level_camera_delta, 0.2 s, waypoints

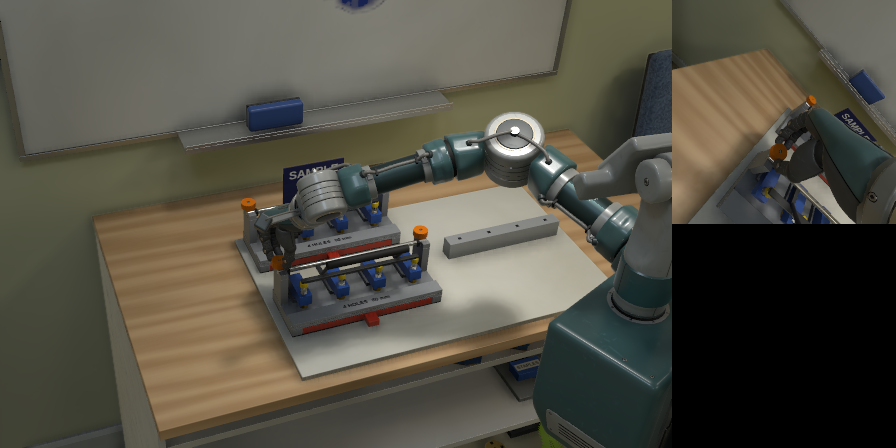R -57 1077 1329, 0 100 1, -57 0 82, 19, tips 12 28 124, 24 62 126, 6 62 125, -10 43 56, -22 42 51. Camera 1197, 3 60 80, 100 -4 0

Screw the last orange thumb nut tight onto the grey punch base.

R500499501500501500485t507518495i498491497m500495498r500500500l500500500
